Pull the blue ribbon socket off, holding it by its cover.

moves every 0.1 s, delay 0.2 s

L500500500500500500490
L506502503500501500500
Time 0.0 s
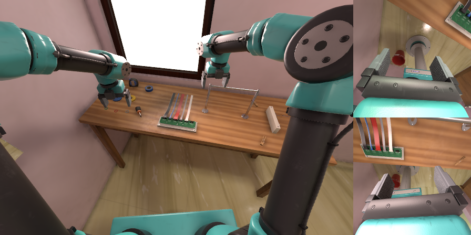C548 R545607401500600501600500506094 L431614374500600500600500506095

L515506508500502500481
L525510514500502500500
L533513518500503500489
L538516520500504500500
L540518521500505500489
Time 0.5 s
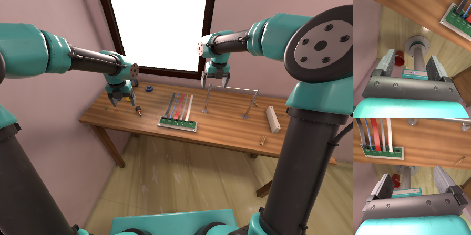C548 R545607401500600501600500506094 L443618381500600500600500502065

L540520521500505500500
L539522521500504500490
L539523521500504500500
L538525520500505499489
L537527520500505499500
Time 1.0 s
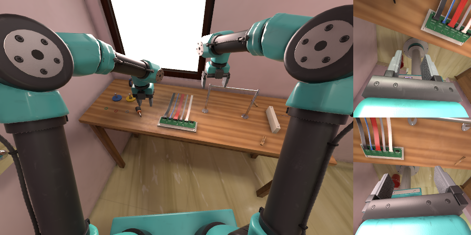C548 R545607401500600501600500506094 L463629392499600500600501494046

L534528519501504500489
L533531517501504500500
L531534516500505500490
L525535514500504500500
L520535511500504499500
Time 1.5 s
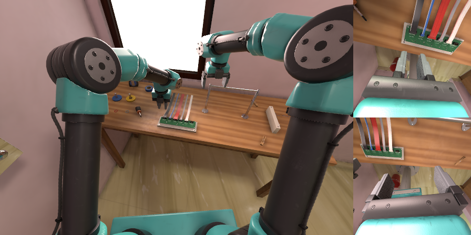C548 R545607401500600501600500506094 L482646402500600500599500485018

L513530507500503499500
L506523503501502500500
L502514501
L501507500500501500500
L500502500
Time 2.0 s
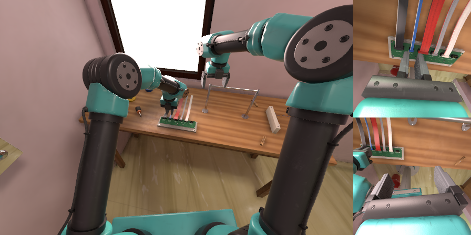C548 R545607401500600501600500506094 L488660405500600500598500480017

hold
hold
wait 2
L499509500
L499517501
L499518501
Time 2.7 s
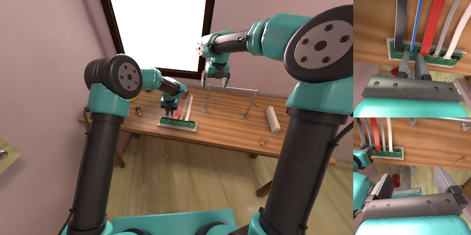C548 R545607401500600501600500506094 L488662405500600500598500479017

L499515500
L500511500
L500506500
hold
hold
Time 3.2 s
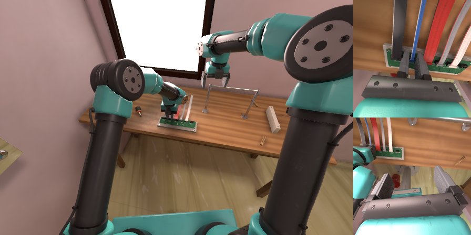C548 R545607401500600501600500506094 L488669405500600500598500480017

L501500500500499500483
hold
L500500500500500500500
hold
hold
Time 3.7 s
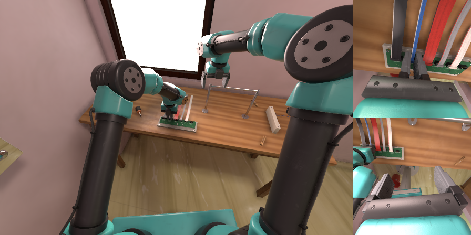C548 R545607401500600501600500506094 L488669405500600500598500480011

hold
L500498500
L500496500
L500493500
L500491500
L500490500
L500492500
L500495500
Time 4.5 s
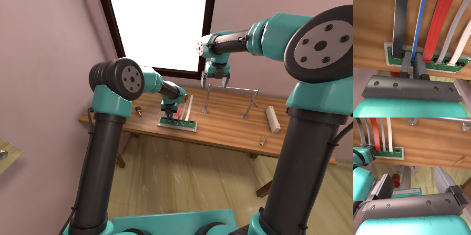C548 R545607401500600501600500506094 L488666405500600500598500480011

hold
L499500500
hold
L500500500
hold
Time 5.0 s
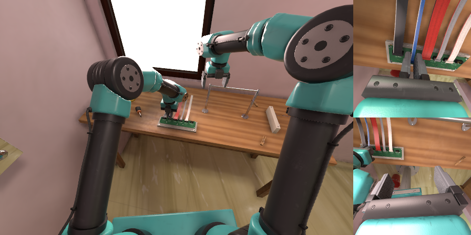C548 R545607401500600501600500506094 L488664405500600500598500480011

L501500503
L502500509
L502502515
L503505518
L503510516
L502514511
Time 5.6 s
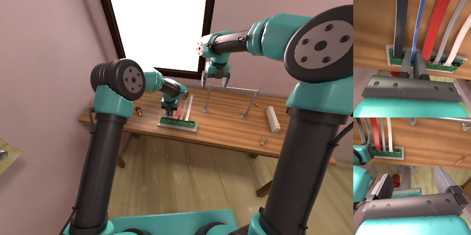C548 R545607401500600501600500506094 L489665411500600500598500480011

L501517506
L501517503
L500514501
L500509500
L500505500
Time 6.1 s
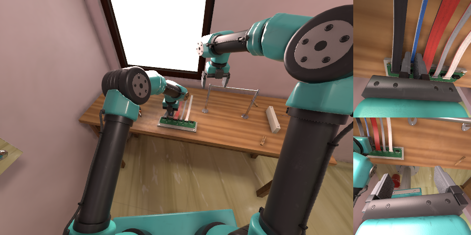C548 R545607401500600501600500506094 L489674415500600500598500480011

hold
hold
L500501500500500500510
L500501500500500500504
L500498500
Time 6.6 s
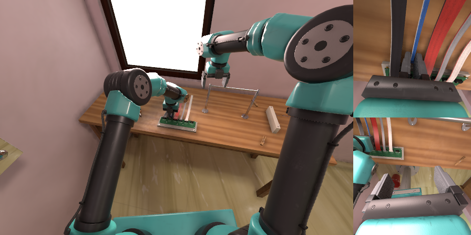C548 R545607401500600501600500506094 L489675415500600500598500480016

L500490500
L500479500
L500467500
L500457499
L500453498
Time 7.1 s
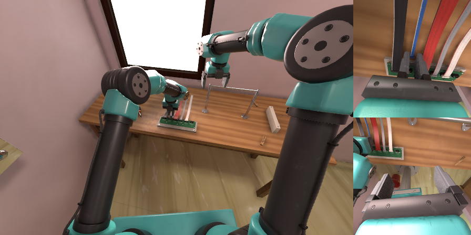C548 R545607401500600501600500506094 L489666414500600500598500480015

L499456496500500500516
L499463494
L499473494500500500529
L499482495
L499490496
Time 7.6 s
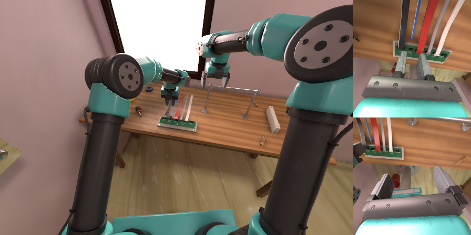C548 R545607401500600501600500506094 L489644412500600500598500480040

hold
hold
hold
hold
hold
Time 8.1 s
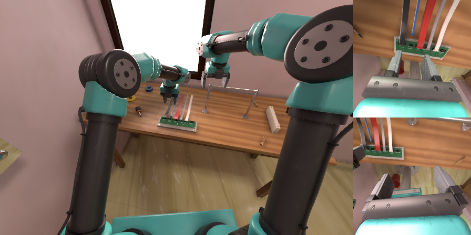C548 R545607401500600501600500506094 L489642411500600500598500480047

hold
hold
hold
hold
hold
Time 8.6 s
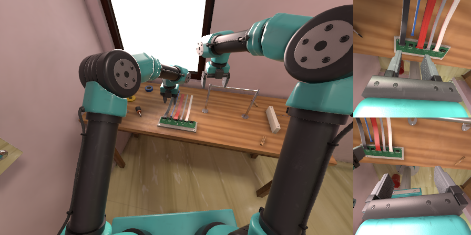C548 R545607401500600501600500506094 L489642411500600500598500480047

done
